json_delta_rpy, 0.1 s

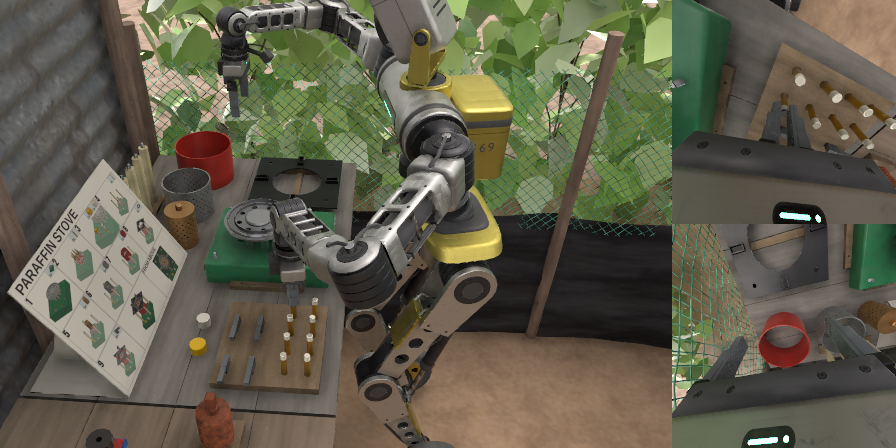R 423 -363 236, 0 0 -100, 19 98 0, 110. L 332 189 57, 1 0 -100, 0 100 0, 10. Base. Camera 363 1114 947, -10 -79 -60, -99 13 0

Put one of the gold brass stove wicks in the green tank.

{"left": {"position": {"x": 0.2, "y": -0.5, "z": 12.0}, "grip": 0.07}}
